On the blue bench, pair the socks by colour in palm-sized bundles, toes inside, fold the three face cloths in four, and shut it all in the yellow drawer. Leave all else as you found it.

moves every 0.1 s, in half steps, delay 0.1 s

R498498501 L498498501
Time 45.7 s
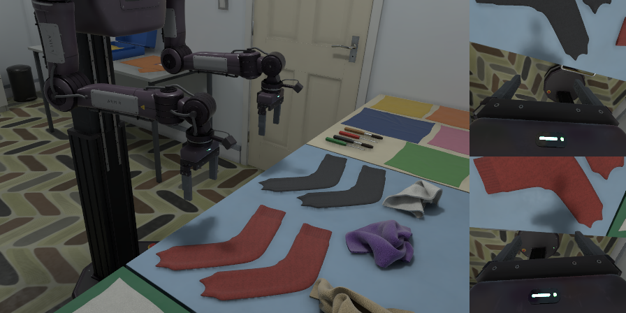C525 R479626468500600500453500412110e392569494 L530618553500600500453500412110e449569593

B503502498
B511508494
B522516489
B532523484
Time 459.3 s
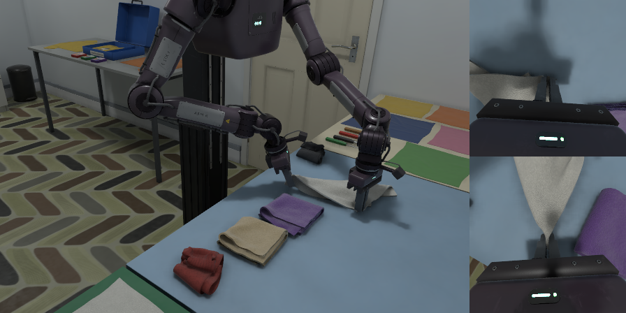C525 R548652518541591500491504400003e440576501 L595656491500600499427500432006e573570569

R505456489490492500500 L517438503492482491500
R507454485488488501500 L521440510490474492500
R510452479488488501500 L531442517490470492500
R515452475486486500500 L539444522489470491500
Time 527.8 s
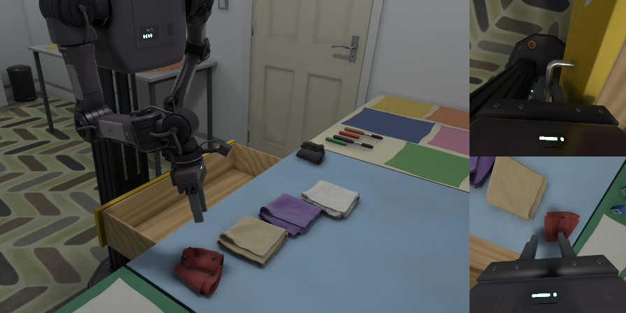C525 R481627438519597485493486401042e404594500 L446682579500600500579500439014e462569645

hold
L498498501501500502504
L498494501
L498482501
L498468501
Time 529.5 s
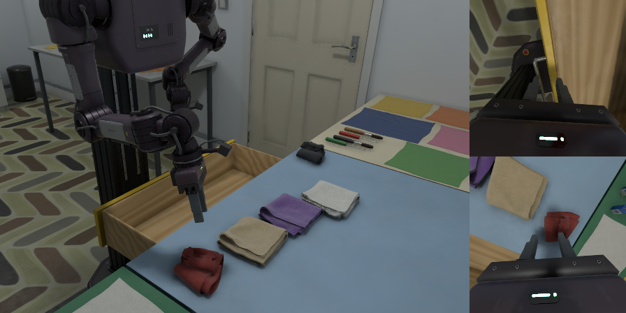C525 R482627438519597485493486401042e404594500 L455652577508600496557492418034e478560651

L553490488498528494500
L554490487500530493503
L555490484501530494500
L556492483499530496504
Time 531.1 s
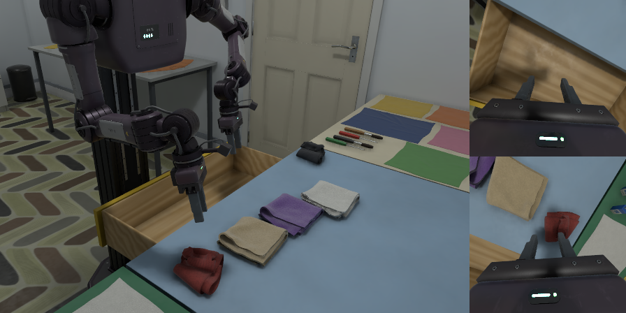C525 R482627438519597485493486401042e404594500 L504643561518597486466493406054e500553647

L529492482502518496500
L507496495502506499503
hold
hold
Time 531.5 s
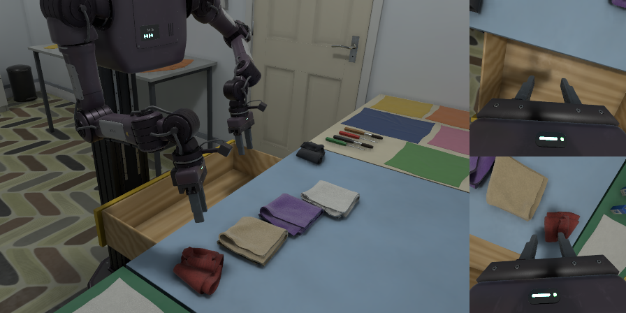C525 R482627438519597485493486401042e404594500 L512642557519597486453496412054e501556644

hold
hold
hold
L526494482500504500500
L556486464500508500500
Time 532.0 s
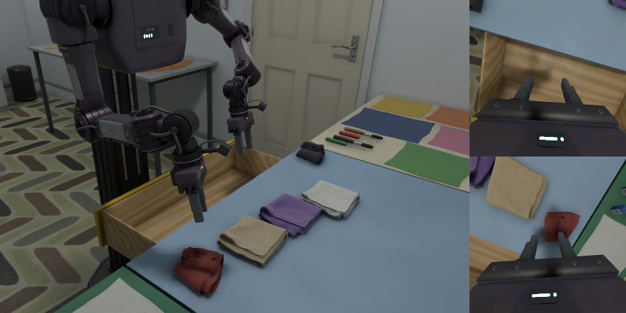C525 R482627438519597485493486401042e404594500 L511642557519597486454496412057e501556644

L567484457501508502500
L566488458501506502500
L564488459500508500500
L559490459500508500500
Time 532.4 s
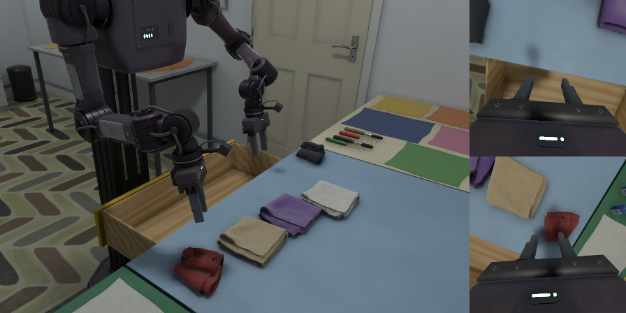C525 R482627438519597485493486401042e404594500 L525639549517597485449496414057e504566634

L559492459501508502500e536514446
L559492459501508502500e546500450
L561492461500506500500e539498451
L559494462500508500500e535496452
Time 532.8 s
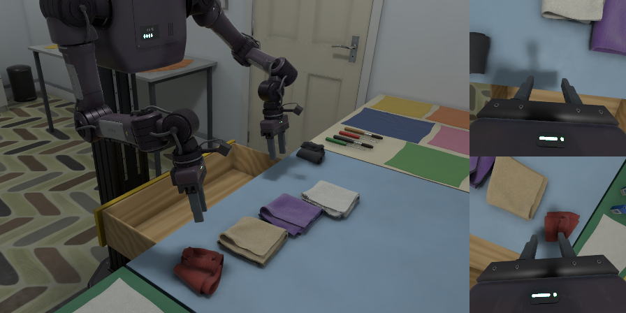C525 R481627438519597485492486401042e404594500 L540638540515598484443495418057e512568623

L557496463501508502500e538490452
L557496463501506502500e533492449
L555498463
L555500463499502503500
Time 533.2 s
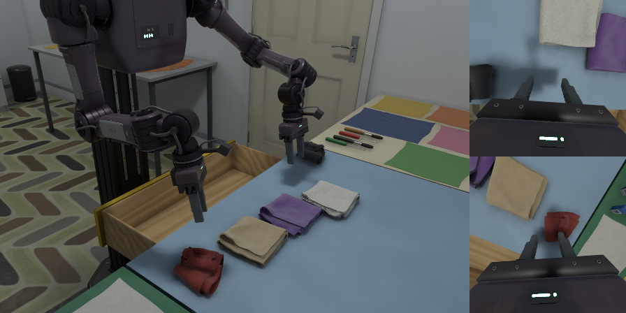C525 R482627438519597485492486401042e404594500 L553637531513598484439495421057e519567613

L554502466
L554502466499500503500
L553506464501500504500
L551508465
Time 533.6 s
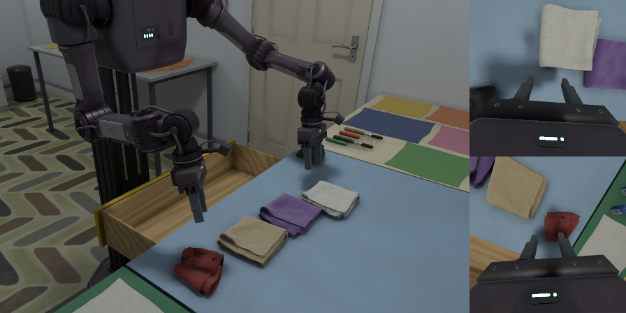C525 R482627438519597485492486401042e404594500 L566638523510598484438493422057e524566600

L550508466501500502500
L551510468501500502500
L551512468501500502500
L545512470499500503500
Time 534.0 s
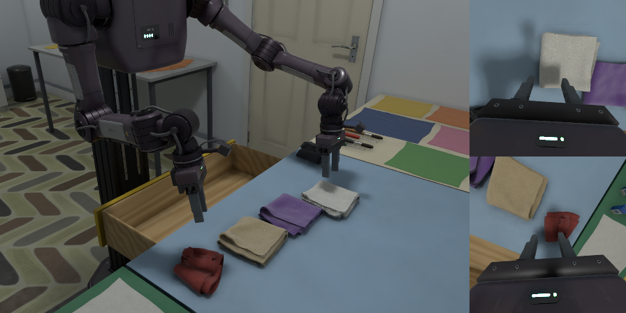C525 R482627438519597485492486401042e404594500 L578641516507599485438492422057e528562585

L525506483
hold
L497496502
hold
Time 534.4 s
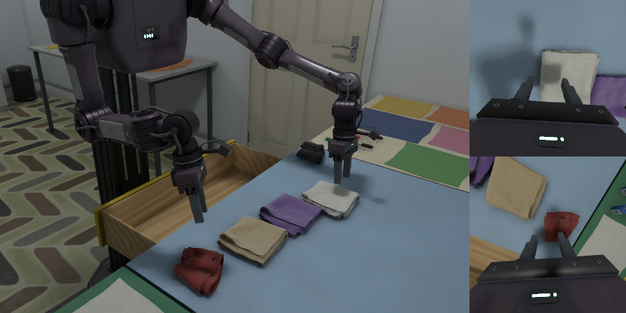C525 R482627437519597485493486401042e404594500 L585643511505599484438491422057e529558575

hold
hold
L497522507501500502497
L498544511501500504500
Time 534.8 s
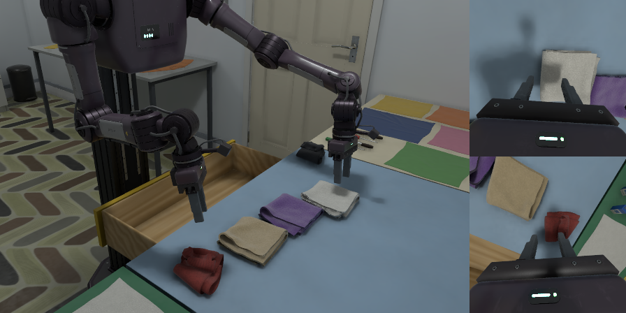C525 R481627438519597485493486401042e404594500 L585643511506599484438491422057e529558575

L497548509
L498538504
L497528502
L496516501500500500492
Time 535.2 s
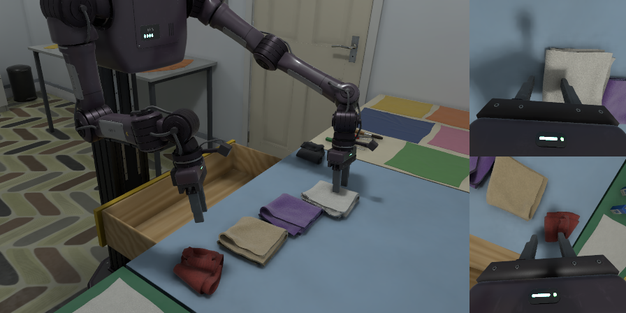C525 R482627438519597485492486401042e404594500 L585653513503599485438490422054e528558569

L492508498
L492504498498500501493
L489504495497500502500
L491504497498500501493
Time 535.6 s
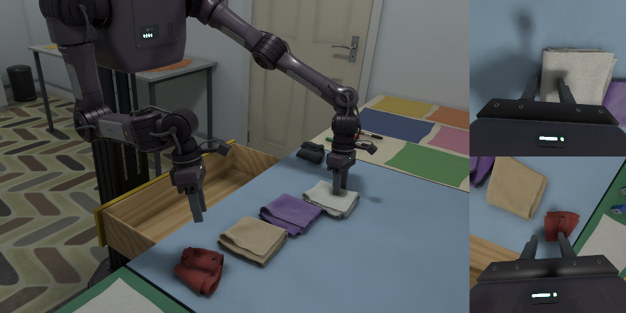C525 R481627438519597485492486401042e404594500 L585654512502599483438488422039e527556564

L488504496497500502500e498504497
L490504500497500502490e498504497
L489504498495500503490e497500492
L487504499496500505492e497498488
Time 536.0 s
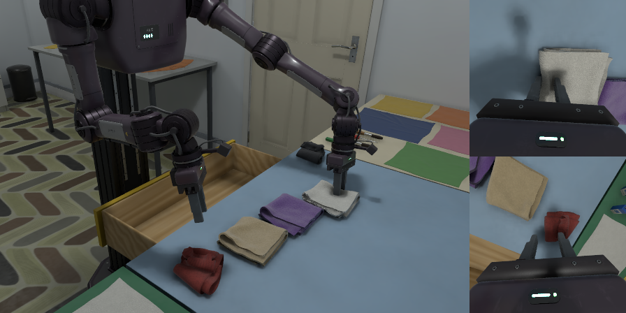C525 R481627438519597485493486401042e404594500 L584654510501598480438485423024e527556565

L486504497498500504500e495502493
L487504499498500501492e496506498
L486502497500500500492e496506498
L487504499501500502494e495506496
